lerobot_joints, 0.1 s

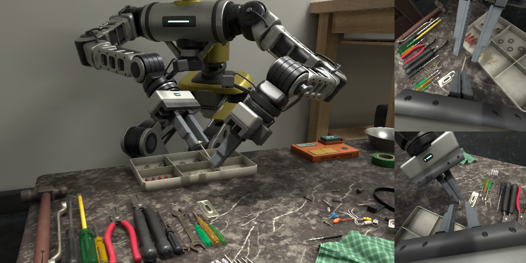R joints 74 -9 -89 60 -102 37 165, 497 255 526, 23 72 -66, 97 -19 13, 23. L joints 31 52 -23 86 86 -76 -86, 507 303 496, 29 -54 -79, -94 0 -34, 2. Torso joints 19. Camera 1112 553 739, -87 -42 -27, -44 90 0
{"right_j1.pos": 73.9, "right_j2.pos": -9.2, "right_j3.pos": -88.8, "right_j4.pos": 59.6, "right_j5.pos": -102.1, "right_j6.pos": 36.5, "right_j7.pos": 165.1, "right_grip.pos": 21, "left_j1.pos": 31.2, "left_j2.pos": 52.0, "left_j3.pos": -22.8, "left_j4.pos": 85.9, "left_j5.pos": 86.3, "left_j6.pos": -76.3, "left_j7.pos": -86.0, "left_grip.pos": 2, "t1.pos": 18.9}

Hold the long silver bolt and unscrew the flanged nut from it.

{"right_j1.pos": 73.8, "right_j2.pos": -9.1, "right_j3.pos": -88.7, "right_j4.pos": 59.6, "right_j5.pos": -101.9, "right_j6.pos": 36.5, "right_j7.pos": 164.7, "right_grip.pos": 21, "left_j1.pos": 31.2, "left_j2.pos": 52.0, "left_j3.pos": -22.8, "left_j4.pos": 85.9, "left_j5.pos": 86.3, "left_j6.pos": -76.3, "left_j7.pos": -86.0, "left_grip.pos": 0, "t1.pos": 18.9}
